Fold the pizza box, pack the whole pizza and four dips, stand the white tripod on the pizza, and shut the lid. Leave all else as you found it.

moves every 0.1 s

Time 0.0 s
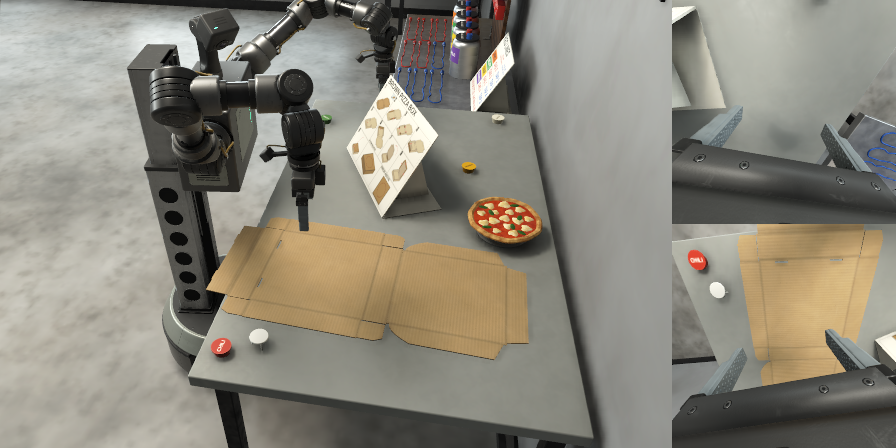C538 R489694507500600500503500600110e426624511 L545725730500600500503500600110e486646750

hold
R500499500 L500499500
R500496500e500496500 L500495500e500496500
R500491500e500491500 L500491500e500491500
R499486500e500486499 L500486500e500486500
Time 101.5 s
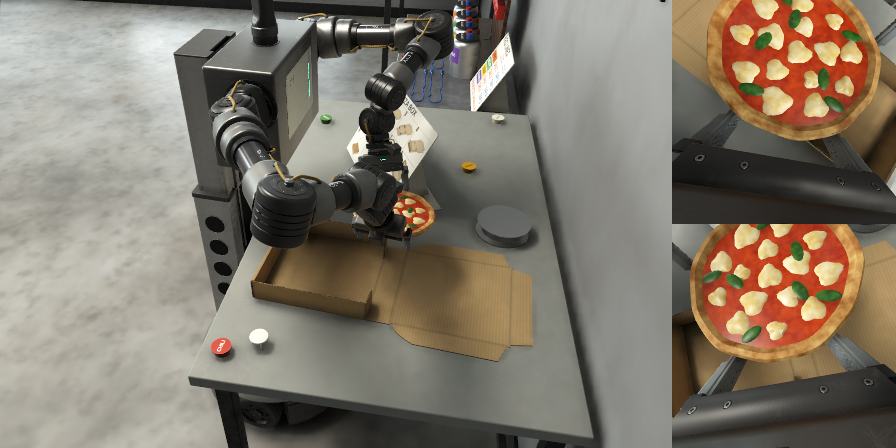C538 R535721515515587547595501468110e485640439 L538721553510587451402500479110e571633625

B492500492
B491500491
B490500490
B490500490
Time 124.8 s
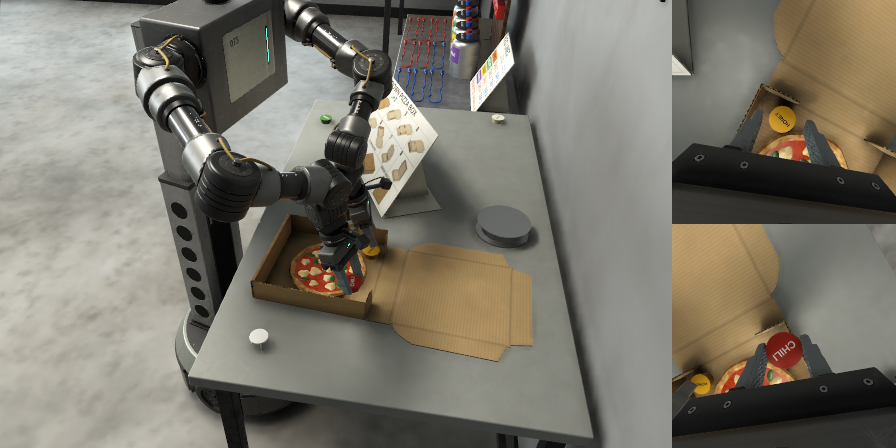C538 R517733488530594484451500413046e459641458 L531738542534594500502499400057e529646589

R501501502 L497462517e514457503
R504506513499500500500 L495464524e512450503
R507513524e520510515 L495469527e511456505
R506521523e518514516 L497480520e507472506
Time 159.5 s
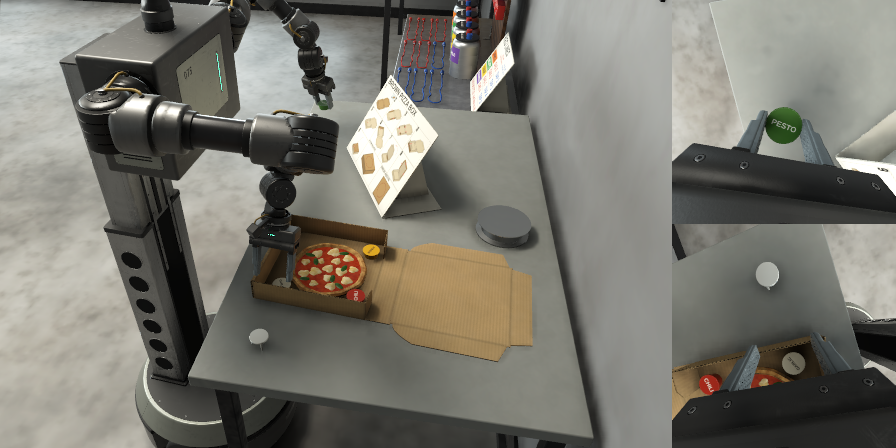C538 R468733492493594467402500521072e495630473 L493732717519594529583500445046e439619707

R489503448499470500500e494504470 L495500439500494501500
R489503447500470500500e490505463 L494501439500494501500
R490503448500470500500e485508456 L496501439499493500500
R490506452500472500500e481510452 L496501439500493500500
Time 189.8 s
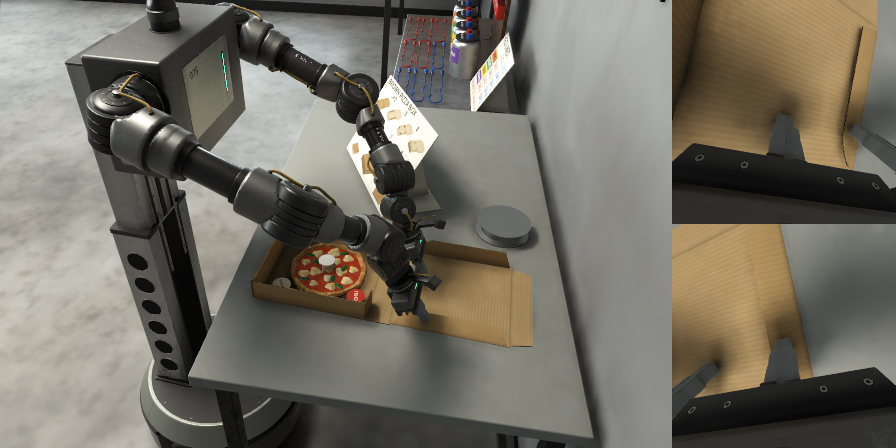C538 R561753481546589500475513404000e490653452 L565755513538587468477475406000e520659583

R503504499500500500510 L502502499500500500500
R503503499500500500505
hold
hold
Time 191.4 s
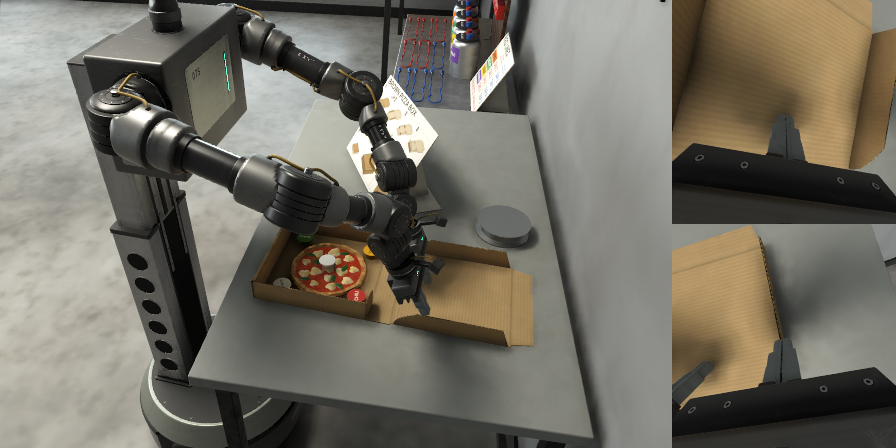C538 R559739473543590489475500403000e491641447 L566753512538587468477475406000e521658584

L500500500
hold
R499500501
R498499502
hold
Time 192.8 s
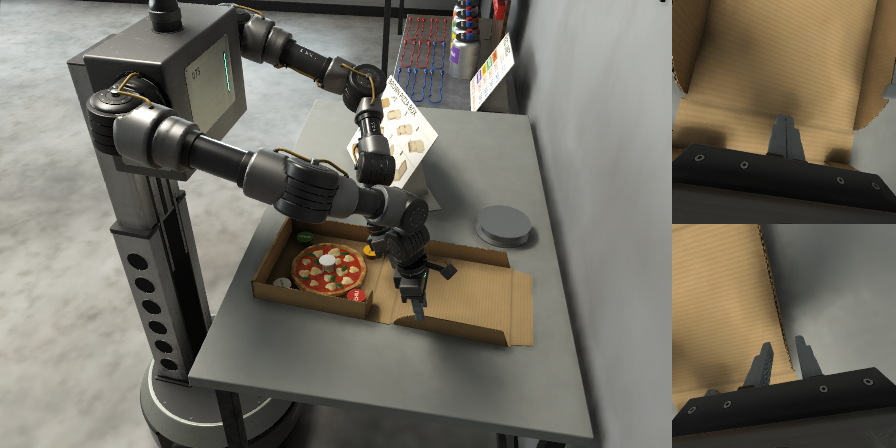C538 R556742475521598495476500403032e494642456 L546750517538588472476480405000e524656590

R498518502502500507500 L457498510503500500500
R499524500 L465505508
R499524499500500500468 L475511505
R500517500 L485515504501500500500
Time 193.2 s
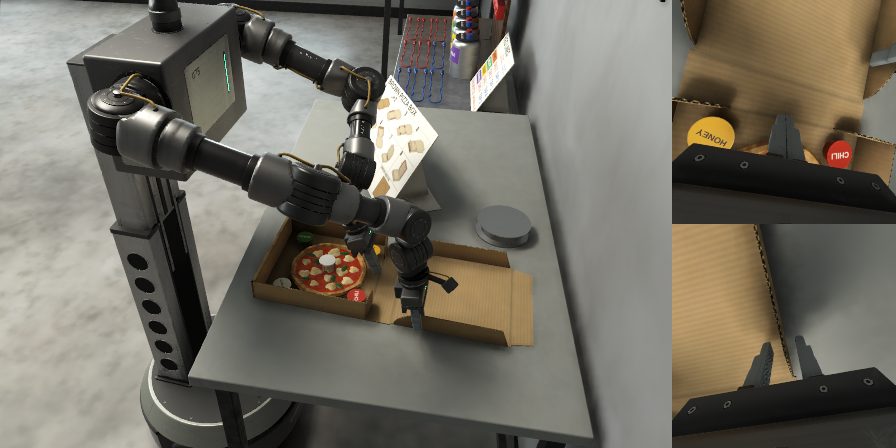C538 R556752476516599496476500403032e494649463 L533753519538589474476482404000e523658590

L493514502
L498514501
L499513500
R500501500 L499514500
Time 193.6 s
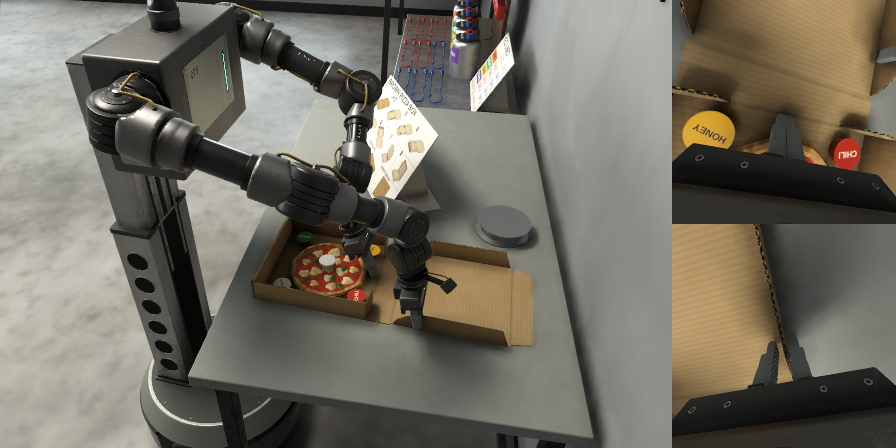C538 R556752476517598496476500403009e494650464 L532755520540588474476482404000e522660590

R501502499500500500500
R501500500498500494500
R500496501496500487500
R498493501496499482500
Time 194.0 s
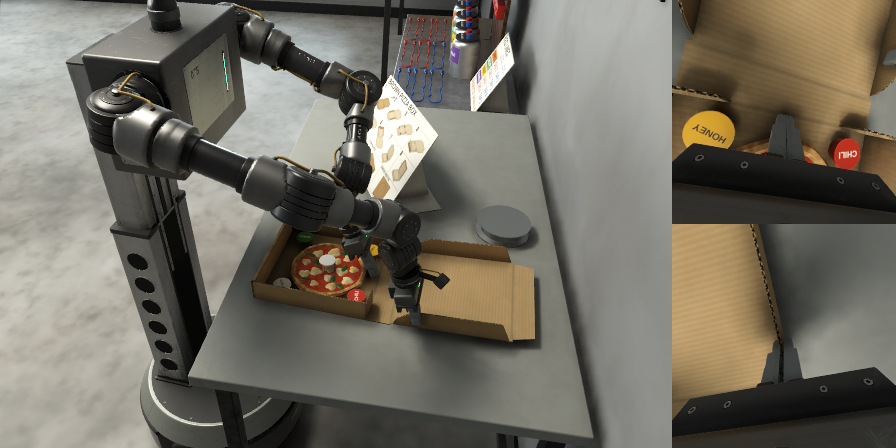C538 R555750476529595491476499403002e493648458 L532755520540588474476482404000e522660590

R497492501496499481500
R496492502497499482500e491496475
R495493502496500482500e492497481
R494493503496500482500
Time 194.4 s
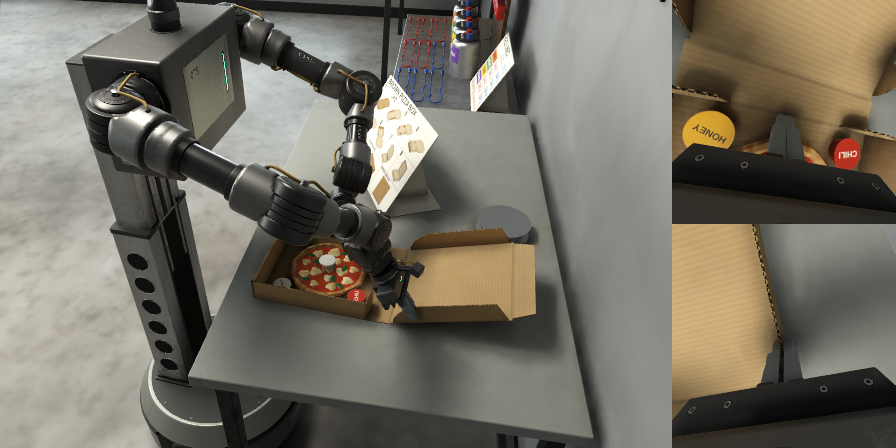C538 R553746476554583486476499403002e489646446 L532755520540588474476482404000e522660590

R493494503496499483500
R491496503497499485500e491509487
R490497504498499488500e490511487
R490496503499500494500e492507490
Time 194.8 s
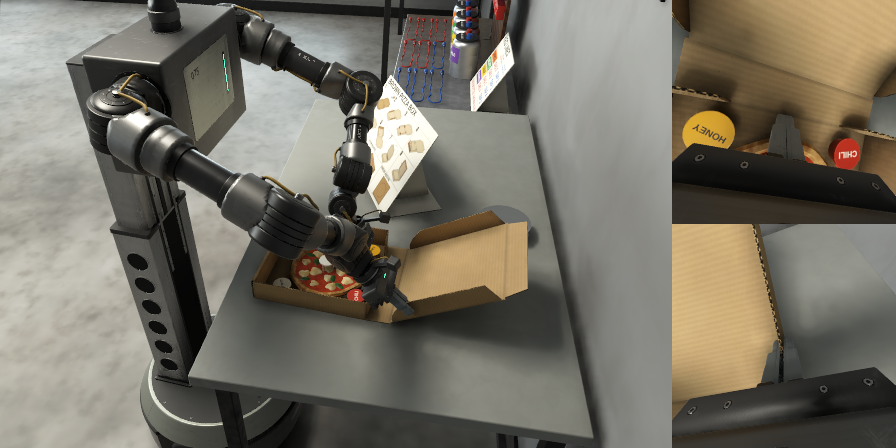C538 R551742477571568482476500403002e486650441 L532755520540588474476483404000e522661590

R491495503e495501492
R494494503e498496494
R495493503
R495491503
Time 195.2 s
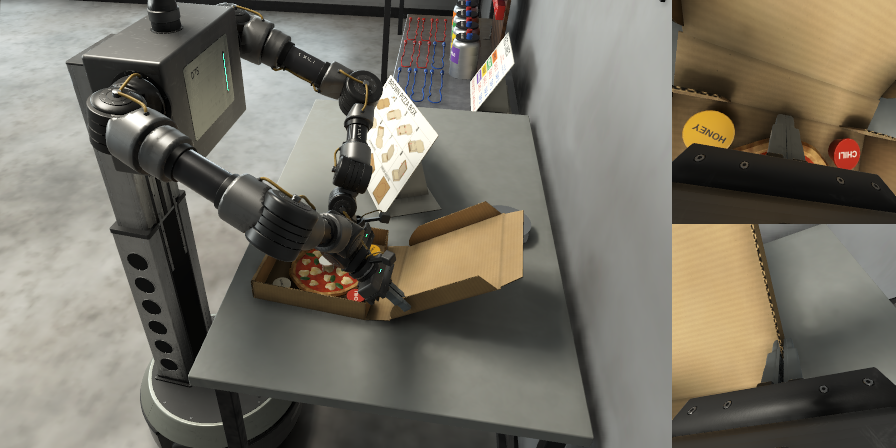C538 R549739477572567481475500403002e485649439 L532755520540588474476483404000e522660590

R495490503
R494490503
R494491503
R496495502
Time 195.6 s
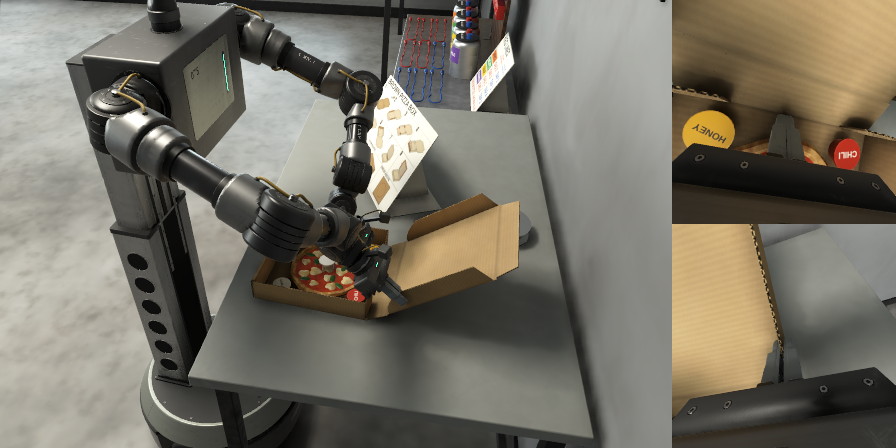C538 R546735478572567482475500403002e484647437 L532755520540588474476483404000e522660590

hold
hold
R496497502501499501506
R491493504
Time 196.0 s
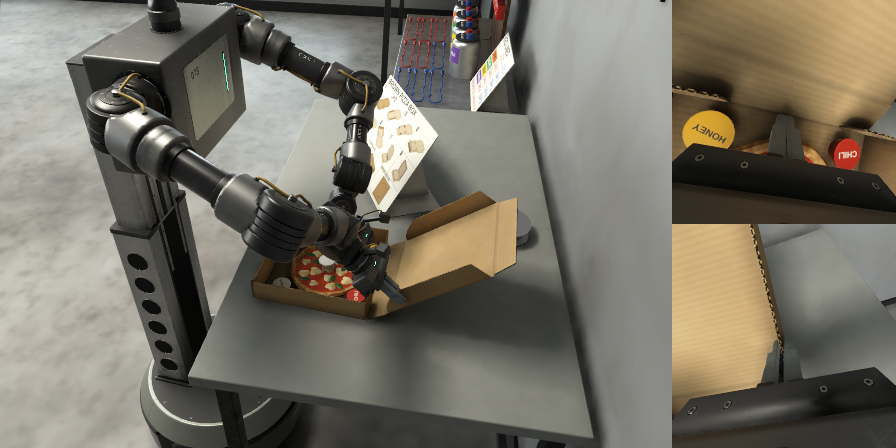C538 R545734478572567482476500403003e484647437 L532755520540588474476483404000e522660590

R486490505
R483489506
R480490507
R477491507
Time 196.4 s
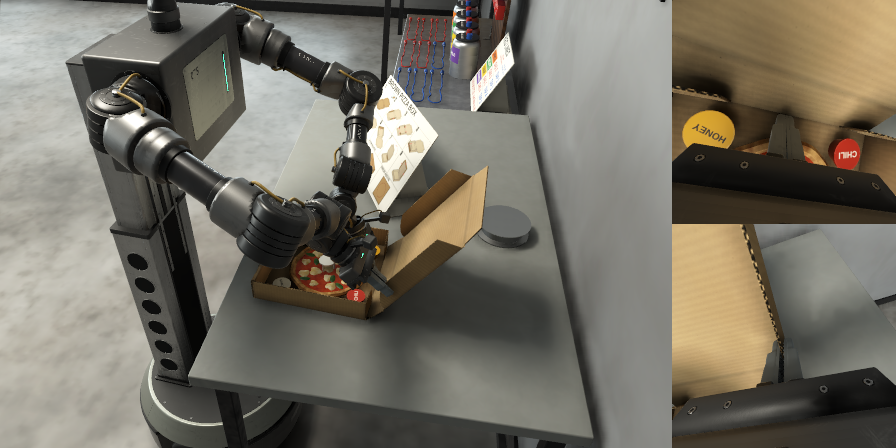C538 R537729480572568482475500403003e482648434 L532755520540588474476483404000e522660590

R476493507
R477496507e496513502
R480498506e497514505
R486500505
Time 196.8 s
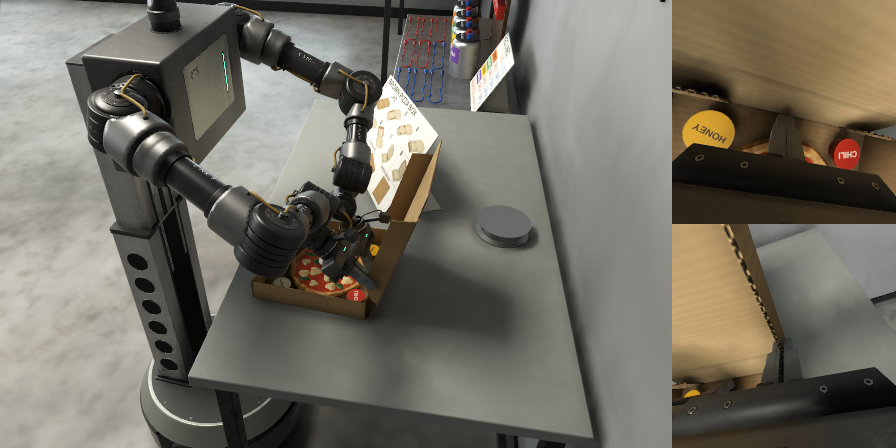C538 R528727482572567482476500403003e480653434 L532755520540588474476482404000e522661590

R499502501
R512504498
R521504495
R525504494 L500513500
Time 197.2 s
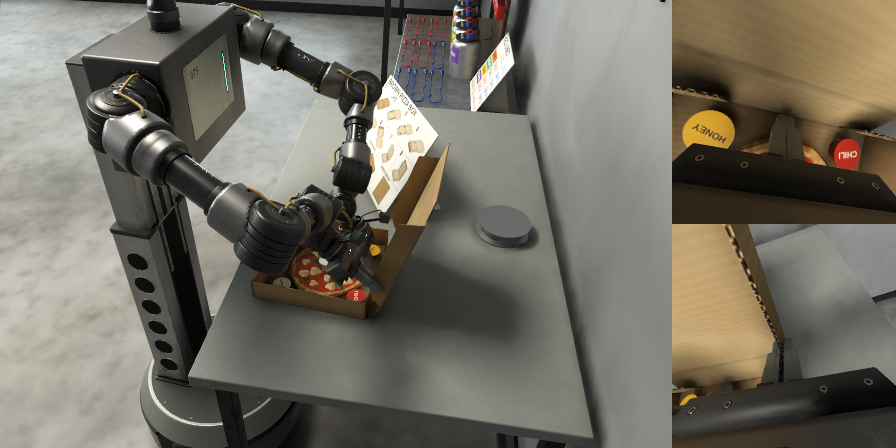C538 R532729481571569483476500403003e481651434 L532755520540588474476483404000e522661590

R525505495500500500500 L500506500
R522506495 L499497501501501502500
R513503498 L498483505501504500500
R504500500 L498467510501508499500
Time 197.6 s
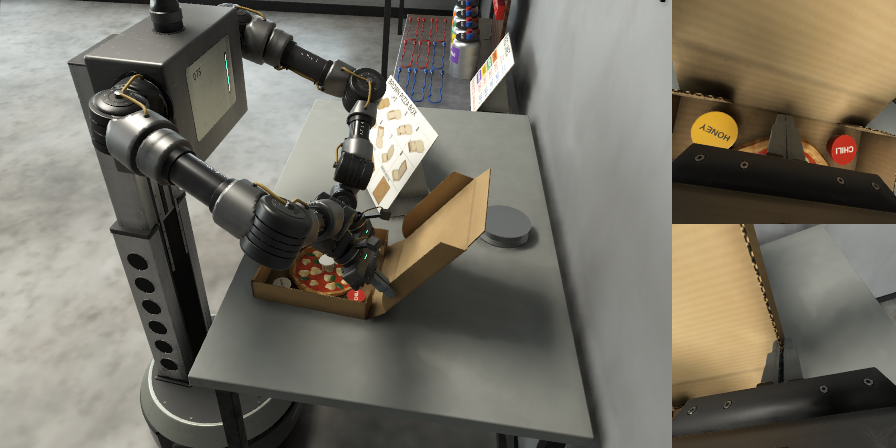C538 R540731480570569483476500403003e482648434 L532751521539588474473484405000e523659591

L496453516501512497500e516462518
L495446518502516496540
L499444516503519496540
R500500499 L505444512504521496540
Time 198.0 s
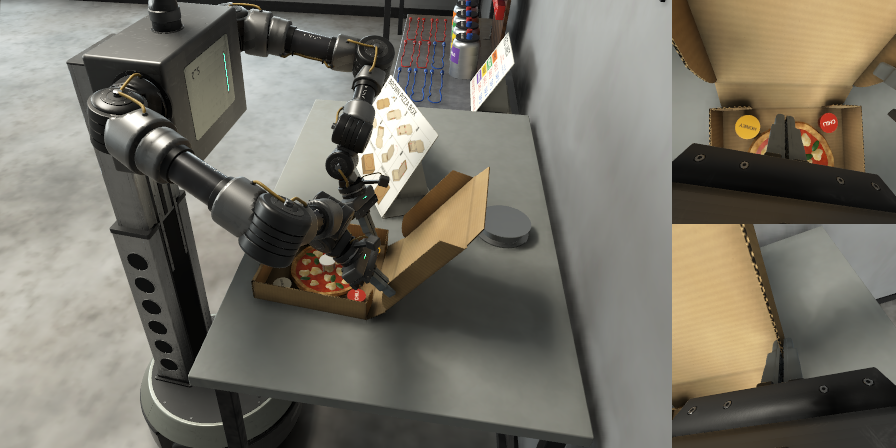C538 R540731480571569483476500403003e482647434 L530728528537587467450489414009e529641600

L511444507504523495540
L515442503504525495540
L519442498504526494539
L522443495504526494500e499454517
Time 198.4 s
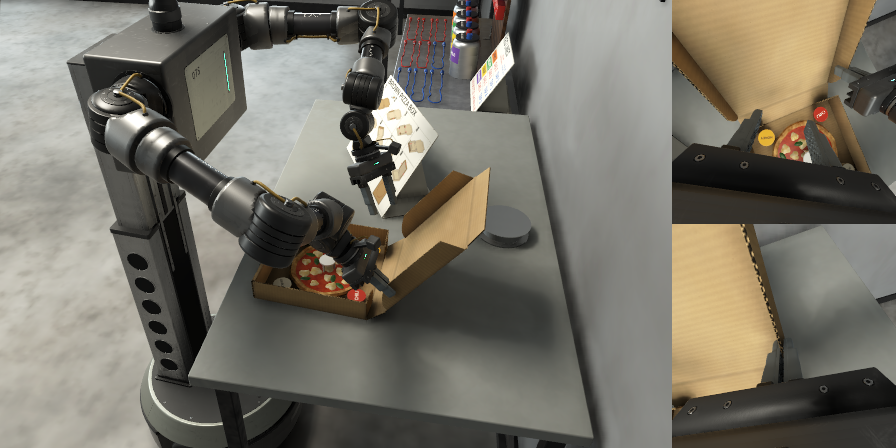C538 R540731480571569483476500403003e482647434 L537704529531587460422499437067e532622610

L523444493504526494500e496454514
L525445493504527494500
L528449493504527494500
L532455492504528494500
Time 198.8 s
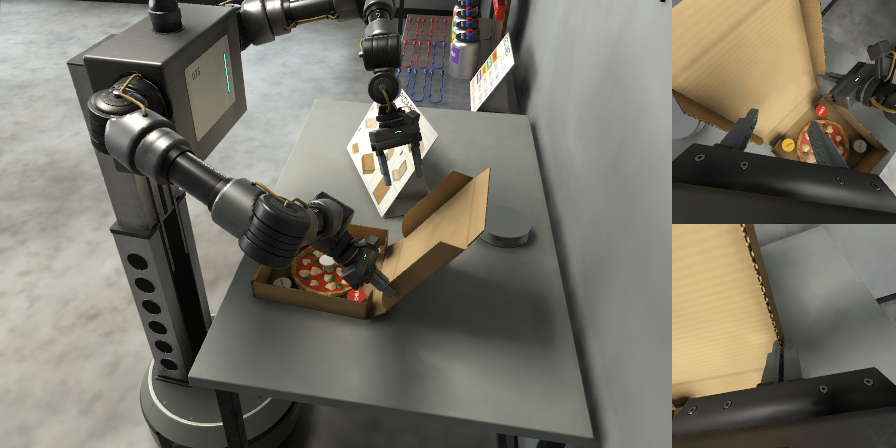C538 R540731480571569483476500403003e482647434 L548682526522587455405509471070e530605615

L538464490504528494500
L544473488504529494500
L548481487504527494500
L550486487504525494500
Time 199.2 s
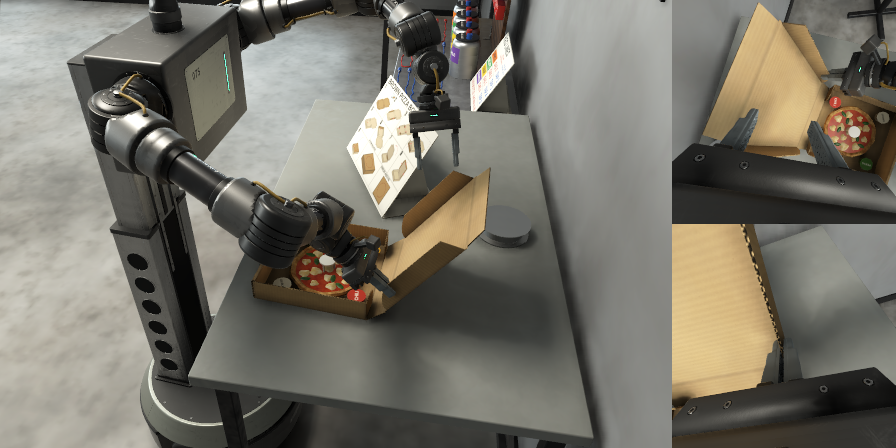C538 R540731480570569483476500403003e482647434 L567671521510588454402517512070e528598608

L551495487503517495500
L547502488501508497500
L530504492
L512501497
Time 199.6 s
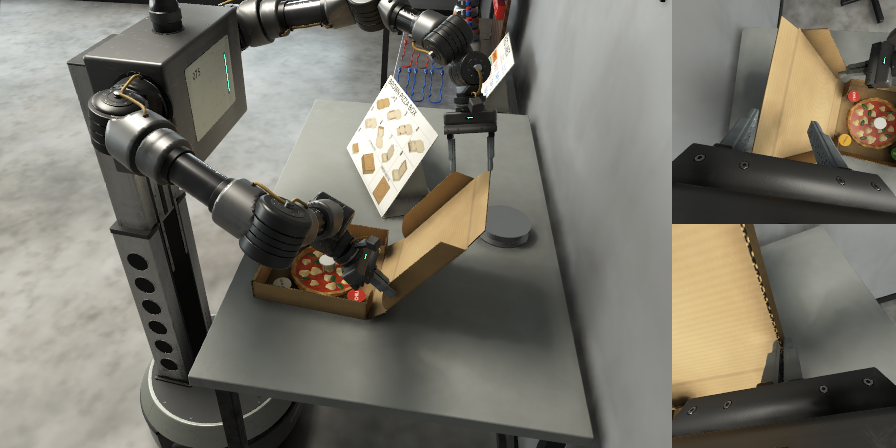C538 R540731480570569483476500403003e482647434 L583671517507589455405520524070e526601590

hold
hold
hold
hold
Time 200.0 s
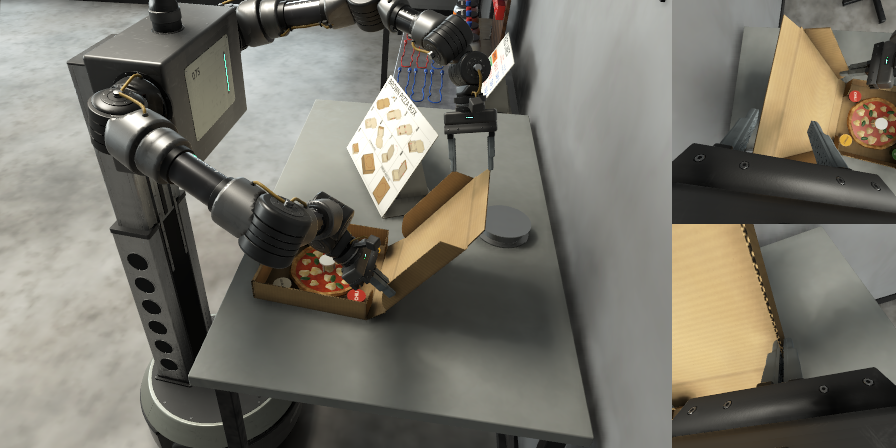C538 R540731480571569483476500403003e482647434 L583671517508589455405521523070e526601589

hold
L498500500
L498499501
hold
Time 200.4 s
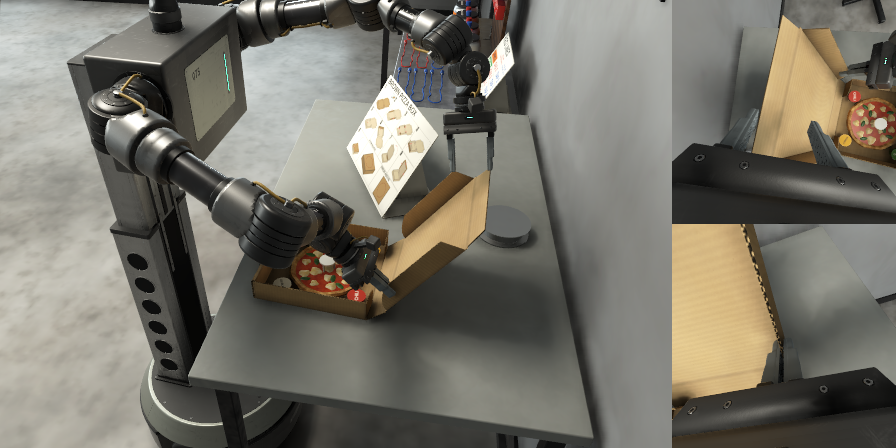C538 R540731480571569483476500403003e482647434 L582671517508589455405521523070e526601590

hold
L500500500
hold
R500500500500500499490 L503503499
L510509497
L514515496500500500488
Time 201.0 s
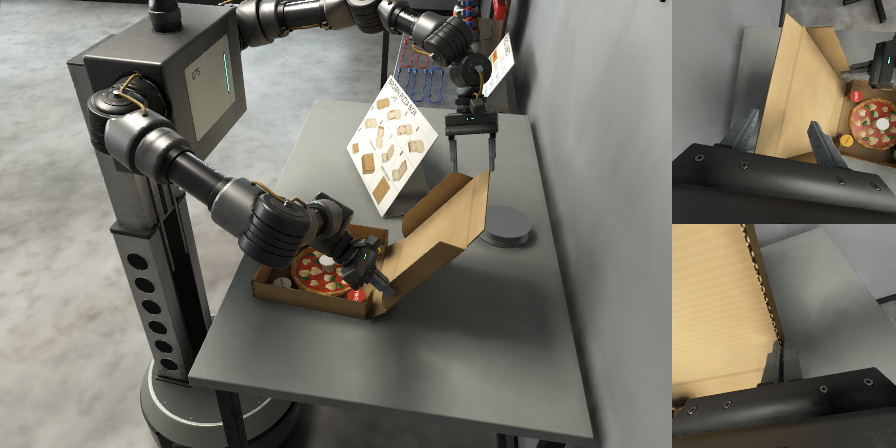C538 R540731480571568483476500403002e482647434 L584672517508589455405521523070e526603587

R500500500 L513518496
R500500500500500500500 L510519497500500500468
L508516498
L508513498500500500460
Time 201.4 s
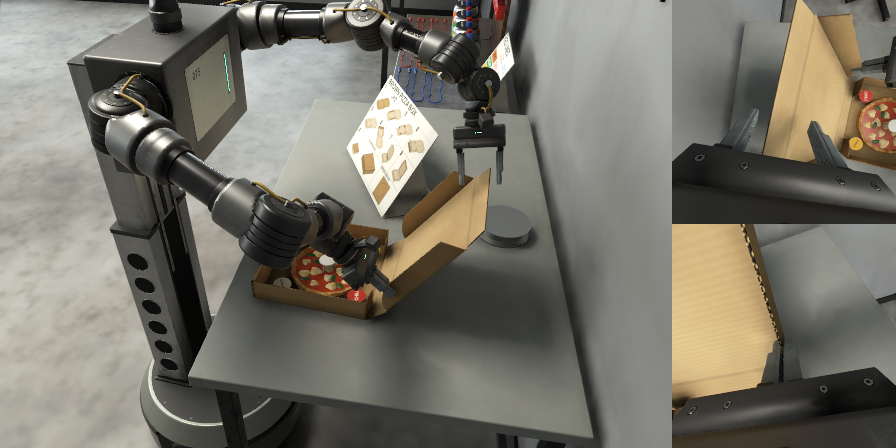C538 R540731480571569483476500403002e482647434 L589680516508589455405520523069e525611580

L508512498
L507509498500500499460
L503505499500500499460
hold
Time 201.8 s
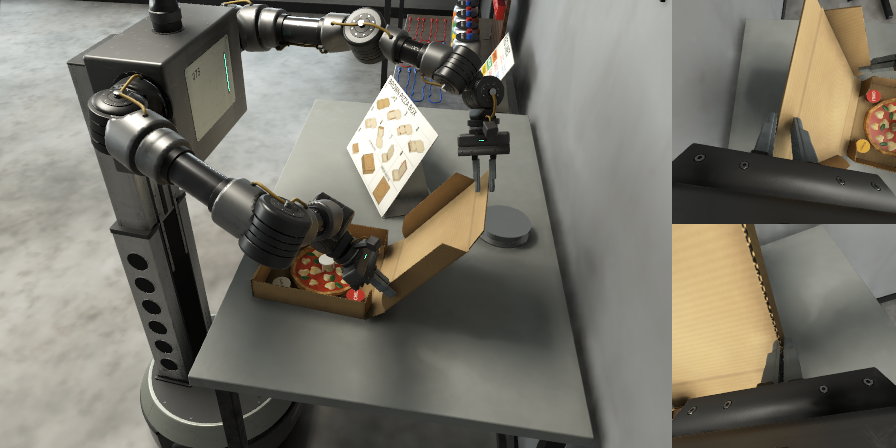C538 R540731480570569483476501403003e482647434 L591683515508589455405520524016e524616576

hold
L501499502
R498500500 L499500502
L496500503
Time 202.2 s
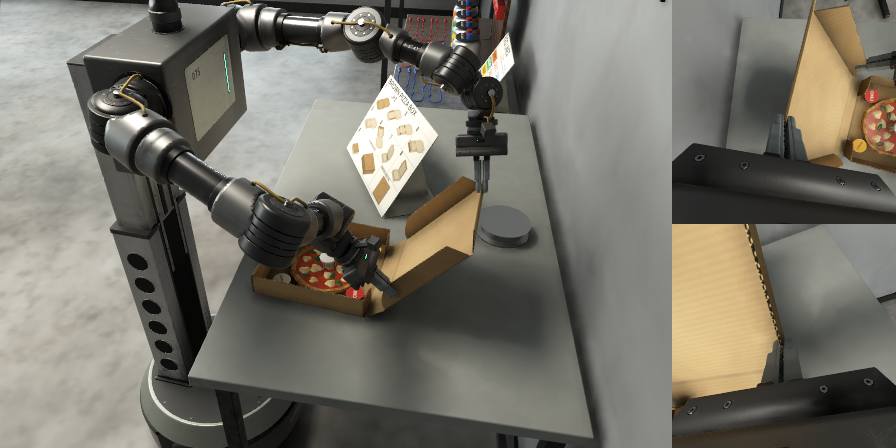C538 R540731480570569483476501403002e482647434 L590684515507589455405519525003e525615577

L494500503
L492501504
L491502503
R500499500499500500530 L489502503498499497500
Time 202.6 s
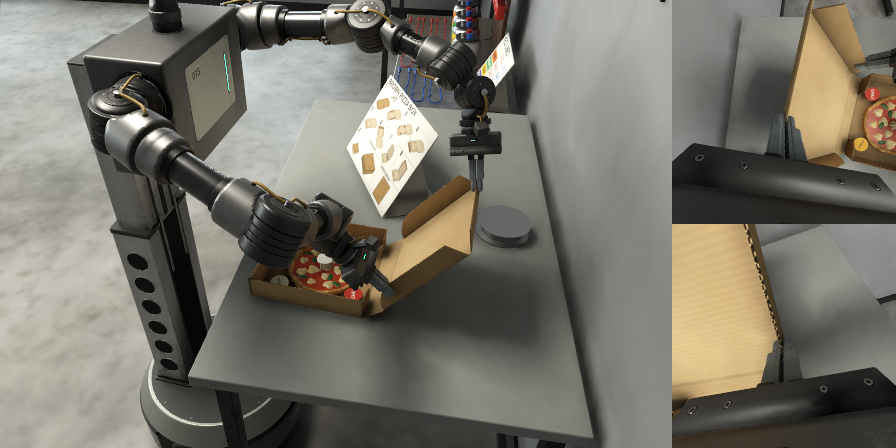C538 R539731480571569483476500403002e482647434 L587684516509589456405521524002e527612584

L485497503496500490500e511494547
L484493503494501484500e511496556
L490492503493501481500e508501548
R497498501 L497499501493501480500e505505535
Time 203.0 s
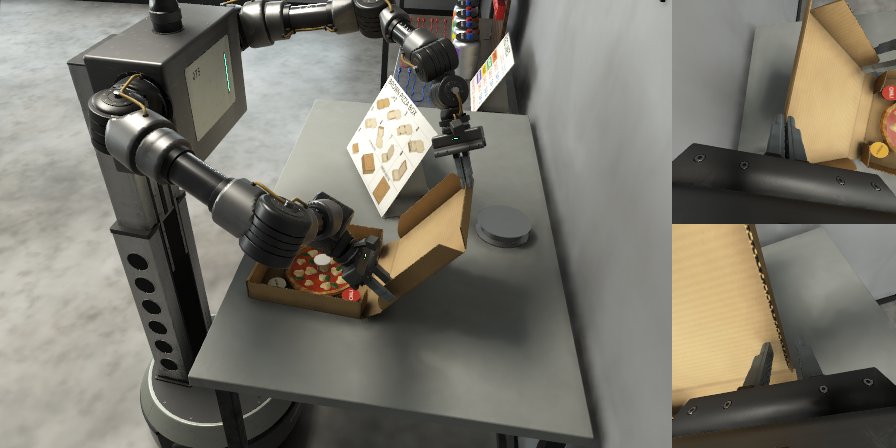C538 R540730480571568483476500403032e482647434 L582682518527583451412541522002e530609602

R491496501 L506509497493501480500
R487493502 L512516495494501481500
R486492503 L515518495494501481500
R485492495503503503500 L516518496494501480500
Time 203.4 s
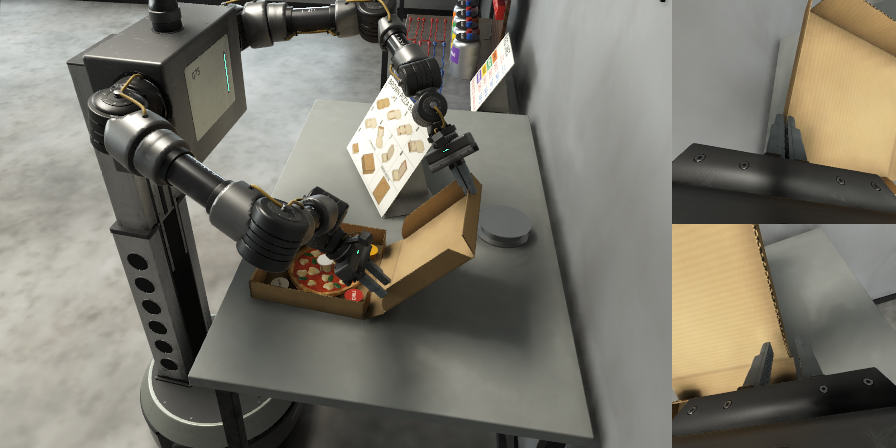C538 R535728481571568483477500403032e481649433 L586688516549568445428566518002e531617609

R483492478510509510500 L515518496494500480500
R484492465516514516500 L514519496494500480500
R487492464518516519500e481477468 L514521496494500480500
R491491470519516520500e485476477 L514522496495500480500
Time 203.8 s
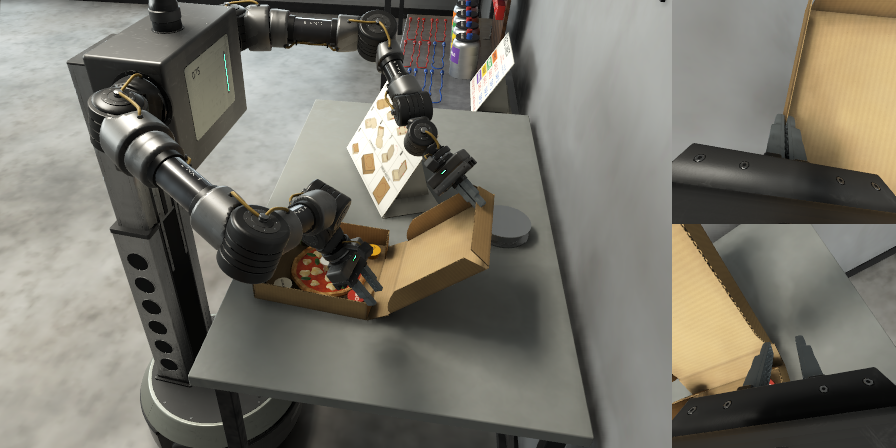C538 R529725469554583487459512409032e474644422 L592696515566546440450586512002e531631610

R496489480519516520500e491479486 L514522497495500481500
R499487487519516520500 L514523498495500480500
R501486491519516519500 L514523498495500480500
R502485493519516519500 L505511498496500485500
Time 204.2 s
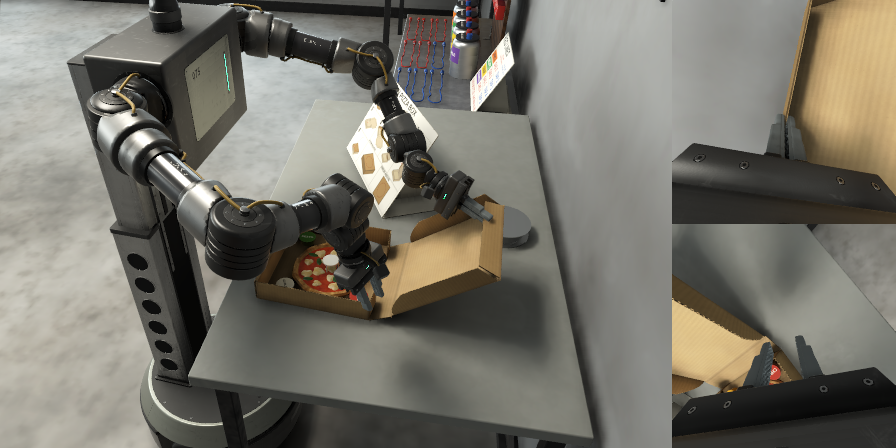C538 R528720463527596502436519426032e471637417 L598705514575522438476597506002e528648603

R503485496519516520500 L488487502499500496500
R505483500519516520500e511483509 L474468505501500505500
R505482505518515519500e517477514 L469462507502501508500
R507480508518515518500e519479516 L467464508502501508500
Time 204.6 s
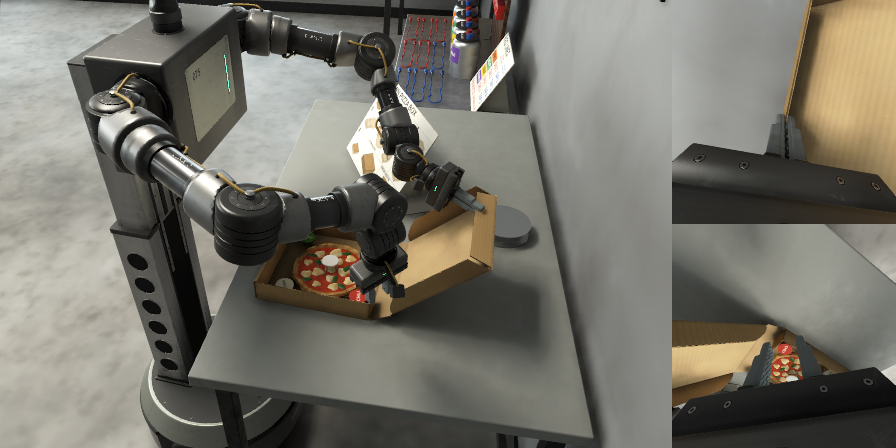C538 R530713462501597526416515448032e475631421 L590696516576524439475597506002e530639610

R508480511518516519500e519483522 L465467508502501509500
R509481512519516519500e521488525 L463470508502501509500
R511479513519515519500e524490531 L461470508502502509500
R508483511515512515500e520497527 L460473509502502509500
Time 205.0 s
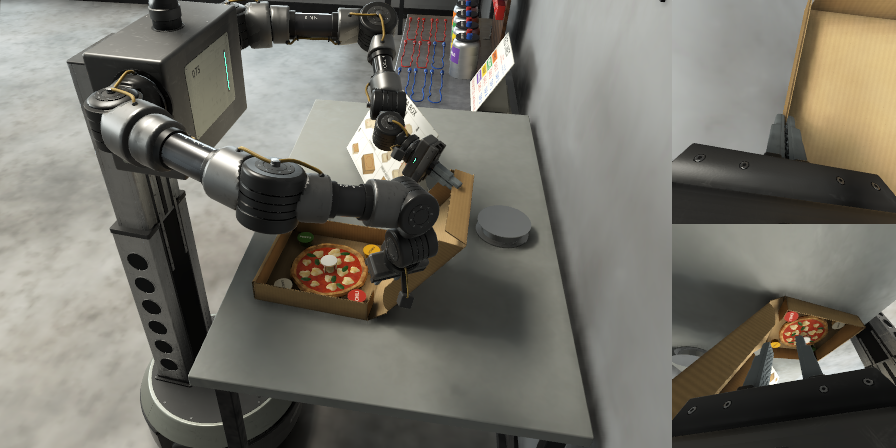C538 R534705467485584552404500471032e484625431 L575683519572535440462592509002e531624620

R505490506508507508500e510500515 L458476510502501509500
L456478510502501510500
L453481510502501510500e497468500
L453484510502502510500e496463493
